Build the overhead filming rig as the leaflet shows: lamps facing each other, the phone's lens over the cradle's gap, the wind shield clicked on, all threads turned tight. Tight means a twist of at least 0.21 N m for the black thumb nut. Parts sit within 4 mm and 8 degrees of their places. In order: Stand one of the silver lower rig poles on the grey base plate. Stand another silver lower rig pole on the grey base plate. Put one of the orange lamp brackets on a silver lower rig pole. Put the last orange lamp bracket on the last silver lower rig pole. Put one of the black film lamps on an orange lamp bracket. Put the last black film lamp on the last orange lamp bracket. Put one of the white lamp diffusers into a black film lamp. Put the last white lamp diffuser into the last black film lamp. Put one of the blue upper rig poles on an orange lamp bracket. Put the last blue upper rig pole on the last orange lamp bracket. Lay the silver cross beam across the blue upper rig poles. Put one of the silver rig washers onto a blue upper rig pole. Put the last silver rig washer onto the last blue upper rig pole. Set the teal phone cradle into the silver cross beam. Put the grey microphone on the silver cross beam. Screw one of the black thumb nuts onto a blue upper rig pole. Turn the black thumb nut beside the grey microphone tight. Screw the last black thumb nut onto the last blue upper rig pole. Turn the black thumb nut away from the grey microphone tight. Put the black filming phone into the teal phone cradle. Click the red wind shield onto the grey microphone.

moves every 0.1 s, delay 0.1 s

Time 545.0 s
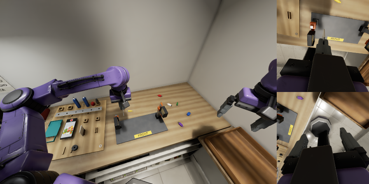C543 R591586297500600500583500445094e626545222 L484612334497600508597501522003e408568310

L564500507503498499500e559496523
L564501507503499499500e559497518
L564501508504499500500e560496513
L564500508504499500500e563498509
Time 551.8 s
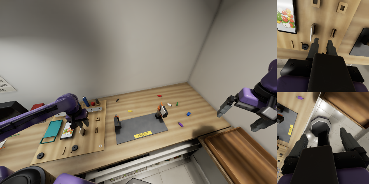C543 R591586297500600500584500445094e627545222 L412649325501600500598499519026e370576254

hold
hold
hold
hold
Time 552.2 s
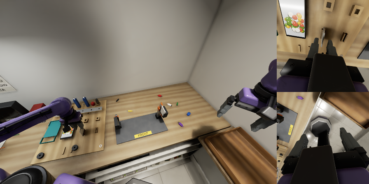C543 R591586297500600500583500445094e626545222 L407651324500600500598500518026e369575252

L500511500
L500521500
L500521500
hold
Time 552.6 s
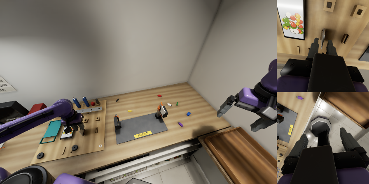C543 R591586297500600500584500445094e627545222 L407656324500600500598500518026e369576253

L500503500
hold
hold
L500499500500500500474
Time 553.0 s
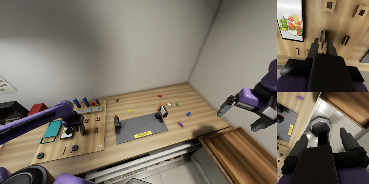C543 R591586297500600500584500445094e626545222 L407657324500600500598500519026e369576254

hold
L500500500
hold
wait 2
L500490500
